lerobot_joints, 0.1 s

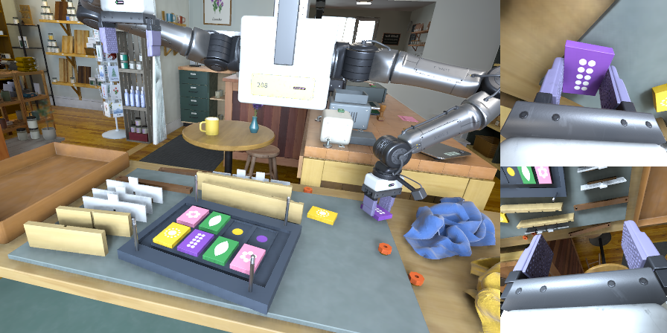R joints 118 57 -95 108 -70 102 -128, 460 -300 426, 0 0 -100, 0 -100 0, 94. L joints 79 73 -123 134 55 -63 -76, 287 325 35, 0 0 -100, 55 -84 0, 48. Torso joints 536. Base. Camera 1085 98 454, -91 -17 -39, -21 98 6
{"right_j1.pos": 117.9, "right_j2.pos": 57.1, "right_j3.pos": -95.4, "right_j4.pos": 108.1, "right_j5.pos": -69.8, "right_j6.pos": 102.3, "right_j7.pos": -127.5, "right_grip.pos": 100, "left_j1.pos": 79.2, "left_j2.pos": 72.6, "left_j3.pos": -122.9, "left_j4.pos": 133.9, "left_j5.pos": 55.0, "left_j6.pos": -63.0, "left_j7.pos": -75.9, "left_grip.pos": 52, "t1.pos": 536.3, "forward.pos": 0.0, "left.pos": 0.0, "turn_left.pos": 0.0}

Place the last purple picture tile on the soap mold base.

{"right_j1.pos": 117.9, "right_j2.pos": 57.1, "right_j3.pos": -95.4, "right_j4.pos": 107.9, "right_j5.pos": -69.9, "right_j6.pos": 102.4, "right_j7.pos": -127.6, "right_grip.pos": 100, "left_j1.pos": 83.3, "left_j2.pos": 72.5, "left_j3.pos": -120.1, "left_j4.pos": 136.1, "left_j5.pos": 60.8, "left_j6.pos": -67.1, "left_j7.pos": -78.2, "left_grip.pos": 43, "t1.pos": 536.5, "forward.pos": 0.2, "left.pos": 0.0, "turn_left.pos": 0.0}
